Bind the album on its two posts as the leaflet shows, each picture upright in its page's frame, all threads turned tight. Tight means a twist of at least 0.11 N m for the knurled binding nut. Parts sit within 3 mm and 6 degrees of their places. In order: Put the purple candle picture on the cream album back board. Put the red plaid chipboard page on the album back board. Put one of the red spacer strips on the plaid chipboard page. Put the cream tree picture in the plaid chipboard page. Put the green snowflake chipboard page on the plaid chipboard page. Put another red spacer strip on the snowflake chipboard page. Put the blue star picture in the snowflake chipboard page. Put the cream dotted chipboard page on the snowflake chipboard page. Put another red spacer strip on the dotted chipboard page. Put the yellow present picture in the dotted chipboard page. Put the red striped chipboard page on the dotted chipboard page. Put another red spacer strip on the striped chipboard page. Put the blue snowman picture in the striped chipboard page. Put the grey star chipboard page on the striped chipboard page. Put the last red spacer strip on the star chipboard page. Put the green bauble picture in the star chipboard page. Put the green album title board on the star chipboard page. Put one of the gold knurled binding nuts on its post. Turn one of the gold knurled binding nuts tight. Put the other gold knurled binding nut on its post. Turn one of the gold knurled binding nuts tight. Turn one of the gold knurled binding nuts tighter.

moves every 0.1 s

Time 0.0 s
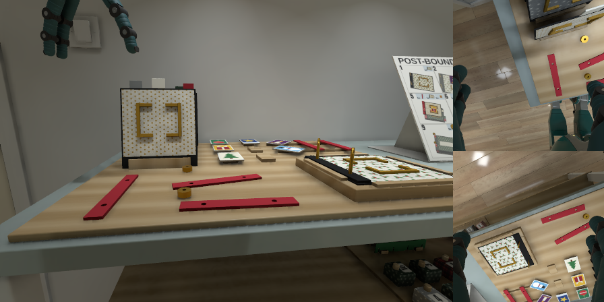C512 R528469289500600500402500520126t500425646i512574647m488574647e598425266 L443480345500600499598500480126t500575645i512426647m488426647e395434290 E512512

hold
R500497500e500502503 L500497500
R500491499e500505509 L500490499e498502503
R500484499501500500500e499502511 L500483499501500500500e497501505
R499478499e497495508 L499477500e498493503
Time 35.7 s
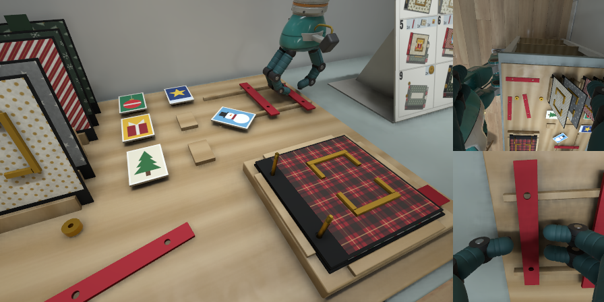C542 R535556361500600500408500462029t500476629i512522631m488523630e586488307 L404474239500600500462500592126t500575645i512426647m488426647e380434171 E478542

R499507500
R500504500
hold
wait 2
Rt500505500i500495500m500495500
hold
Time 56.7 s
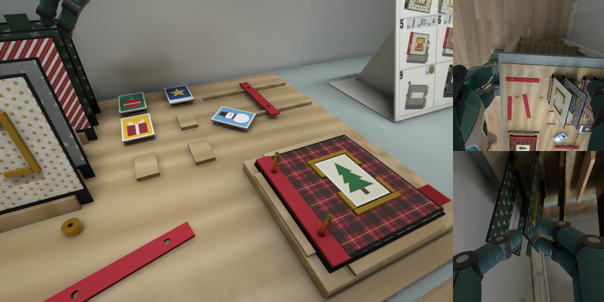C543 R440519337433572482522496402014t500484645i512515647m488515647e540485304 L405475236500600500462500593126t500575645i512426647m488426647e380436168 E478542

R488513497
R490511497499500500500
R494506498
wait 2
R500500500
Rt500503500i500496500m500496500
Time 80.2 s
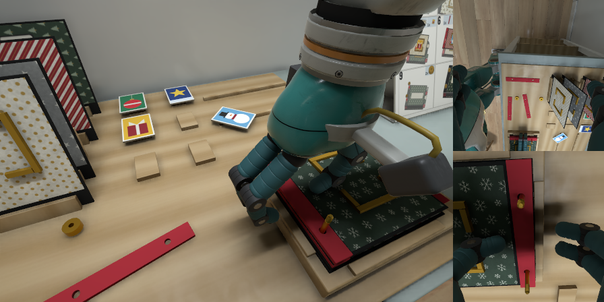C543 R520551282498600501407499462052t500467633i512536637m488536636e594498297 L405475236500600500462500593126t500575645i512426647m488426647e380436168 E478542

Rt500491504
hold
Rt500491503
R502501501
R502492501t500492502
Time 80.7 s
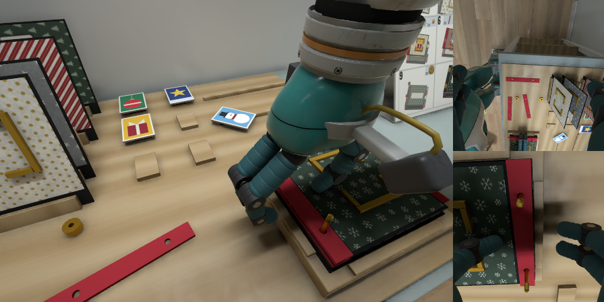C543 R520551282499600501407500462056t500463634i512536637m488537636e594497298 L405475236500600500462500593126t500575645i512426647m488426647e380436168 E478542

R501482503500501500500t500494501
R499473508500502500500t500501500
R497472518500502500500t500504500
R494481533500503500500t500504500
R492491545499504500500t500503500
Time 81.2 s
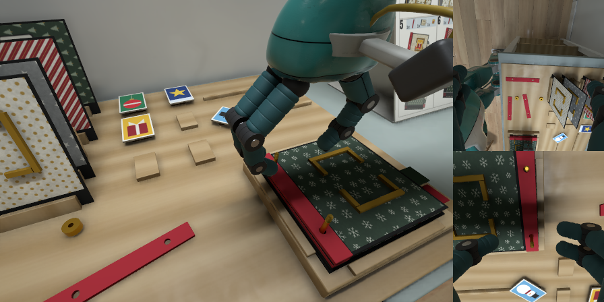C543 R519539291499600501406500465059t500461636i512536637m488537636e593490301 L405475236500600500462500593126t500575645i512426647m488426647e380436168 E478542

R492498551499504500500
R492500553500503500500
R492501553501503500500
R492501553501504500500
R492502553501504500500
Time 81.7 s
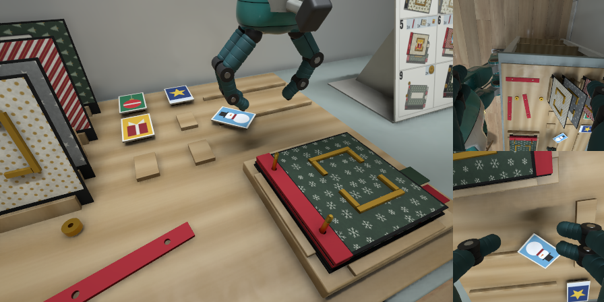C543 R514539319499600500404499472057t500462636i512536637m488537636e588487304 L405475236500600500462500593126t500575645i512426647m488426647e380436168 E478542

R492502552501504500500
R492502552501504500500
R491503552501503499500
R491506552500503499500
R492511548500504500500
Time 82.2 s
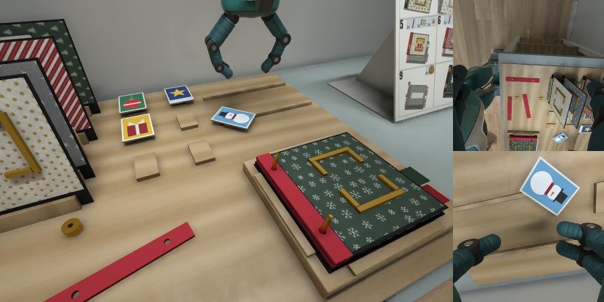C543 R510540347500600499402500479057t500462636i512536637m488537636e573484307 L405475236500600500463500593126t500575645i512426647m488426647e380436168 E478542

R494519539501504500500
R496524527
R497523514
R499517505
R500509501501501500500
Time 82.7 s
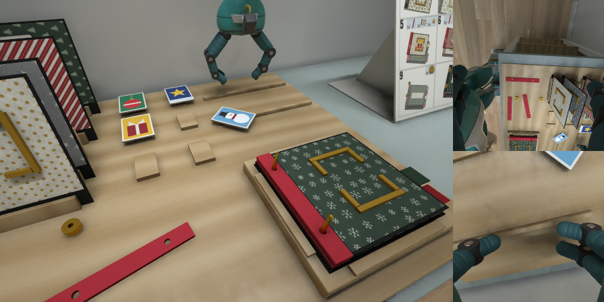C543 R508550360500600499402500482057t500462636i512536637m488537636e560487307 L405475236500600500463500593126t500575645i512426647m488426647e380436168 E478542

hold
hold
hold
B500500508
B500500524
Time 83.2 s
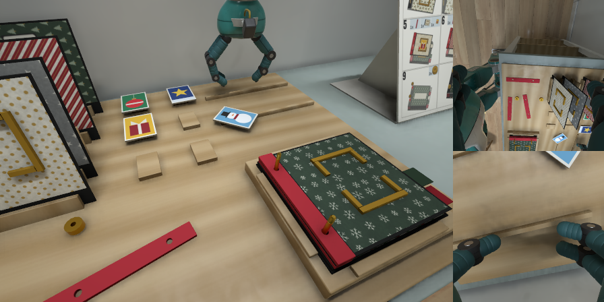C543 R506551360500600500402500482057t500462636i512536637m488537636e560487307 L404475235500600500462500592126t500575645i512426647m488426647e380436168 E478542

B499499542
B499499553
B499499556
B500499549
B500499535
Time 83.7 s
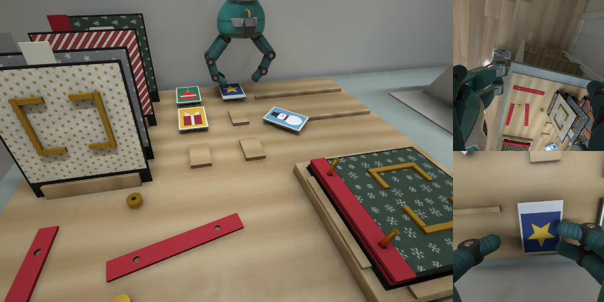C542 R505550362500600500402500482057t500462636i512536637m488537636e559486309 L403473236500600500462500592126t500575645i512426647m488426647e378434170 E478542

B500500516
hold
hold
hold
hold
hold
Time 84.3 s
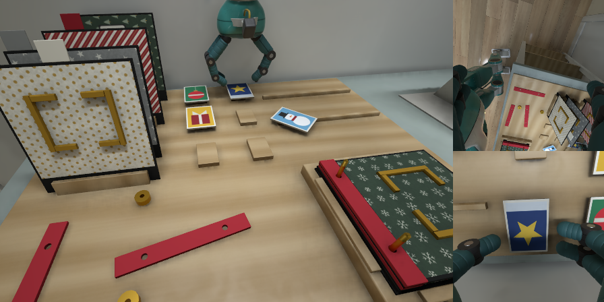C542 R505549365500600500402500483057t500462636i512536637m488537636e558485312 L403473240500600500462500593126t500575645i512426647m488426647e378434172 E478542

R501505500499500500500
R501511500498500500500
R501513499
R500512499499501500500
R500509500
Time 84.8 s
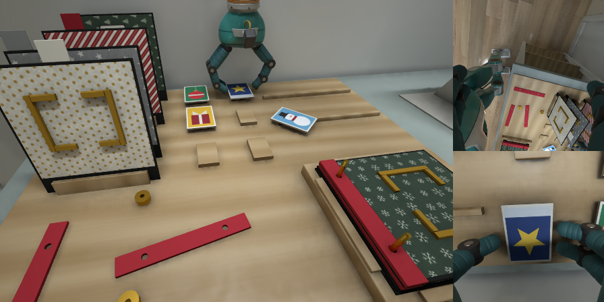C542 R506554365500600498401499483057t500462636i512536637m488537636e556487312 L403473240500600500462500593126t500575645i512426647m488426647e378434172 E478542

R500507500
R500504500
hold
hold
Rt500502497i500496494m500495494
Rt500505494i500495494
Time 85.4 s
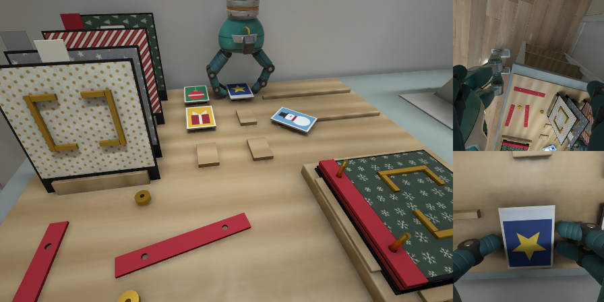C542 R506556365500600497401499484055t500463635i512535635m488535635e556488311 L403473240500600500462500593126t500575645i512426647m488426647e378434172 E478542

Ri500495495m500495495
Ri500496498m500496498
Ri500496500m500495500
Rt500502500i500495500
Rt500499503i500499500m500500501
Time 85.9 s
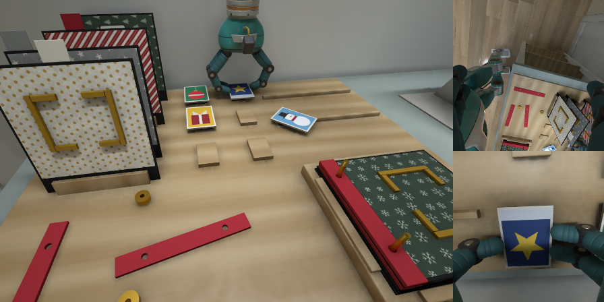C542 R506556365500600497401499484045t500467630i512529631m488528631e556488311 L403473240500600500462500592126t500575645i512426647m488426647e378434172 E478542

Rt500501502i500499499m500500499
R501500500t500503501m500499499
R501494500500499500500t500503499i500497499m500497499
R500485499t500504498
R501477496500499500500t500504497
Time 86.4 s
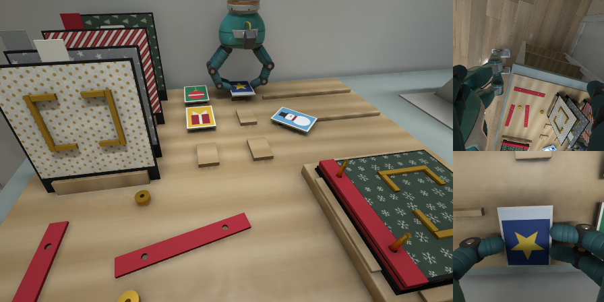C542 R506553365500600497402499483044t500467632i512528630m488528630e557487312 L403473240500600500462500593126t500575645i512426647m488426647e378434172 E478542

R504474492500499500500
R507475483500498500500
R512478473500497500500
R517485463500497500500
R519491457500497500500e543500494
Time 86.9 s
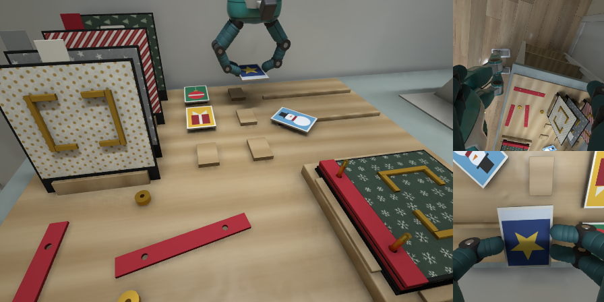C542 R511541353500600499402500479045t500467630i512529631m488529630e573485312 L403473240500600500462500593126t500575645i512426647m488426647e378434172 E478542

R520494454499496500500
R520495453499496500500
R521495453499496500500
R521495452499496500500
R521495453500496500500
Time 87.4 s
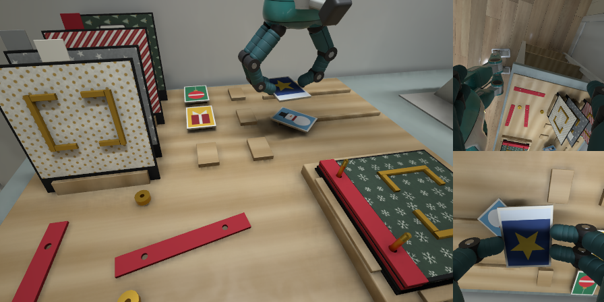C542 R523537328500600499404500471045t500467630i512529631m488529630e594484306 L403473240500600500462500593126t500575645i512426647m488426647e378434172 E478542

R520496453500496500500
R520497453499496500500
R520499454499496500500
R518501459499497500500
R516505465499497500500
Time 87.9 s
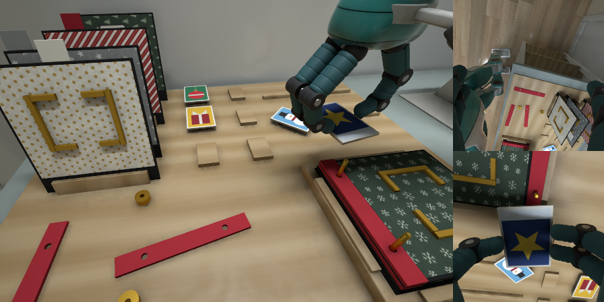C542 R534536303500600500406500465045t500467630i512529631m488529630e608482299 L403473240500600500462500592126t500575645i512426647m488426647e378434172 E478542

R511509475
R506510486499498500500
R502507494
hold
hold
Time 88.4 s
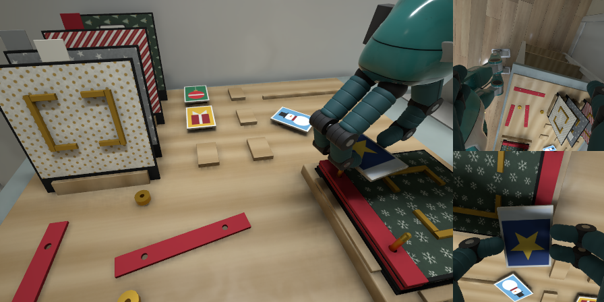C542 R537540296500600500408500462045t500467630i512529631m488529630e612482296 L403473240500600500462500592126t500575645i512426647m488426647e378434172 E478542

hold
B500500495
B500499481
B499499463
B499498449
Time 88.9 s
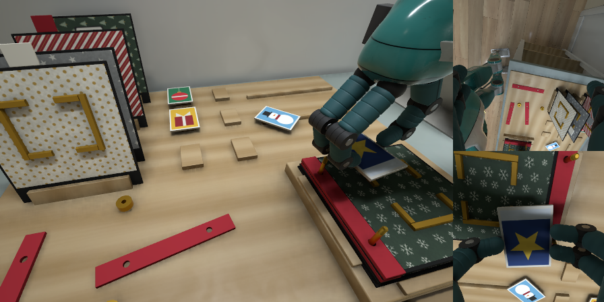C542 R542537297500600499407500464045t500467630i512529631m488529630e615480297 L407470244500600500464500593126t500575645i512426647m488426647e381431174 E478542

B499498443
B499498448
B499499461
B499499480
hold
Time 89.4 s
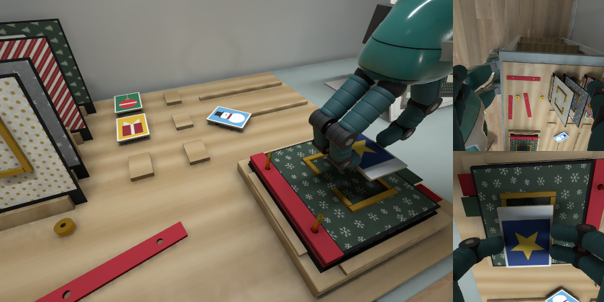C543 R537540294500600500408500462045t500467630i512529631m488529630e611482294 L403473238500600500462500592126t500575645i512426647m488426647e378434170 E478542

hold
hold
hold
hold
R500505500
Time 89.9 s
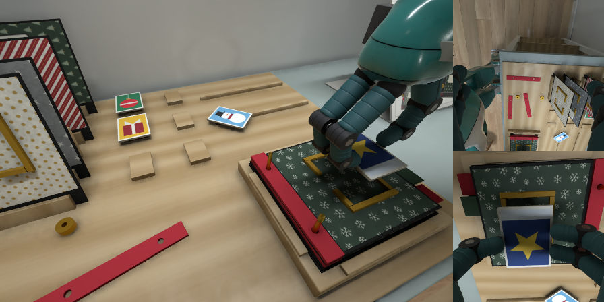C542 R536540294500600500408500462045t500467630i512529631m488529630e611482294 L403473238500600500462500592126t500575645i512426647m488426647e378434170 E478542

R499511499
R499514499499500499500
R499514499
R499513499
R500510500
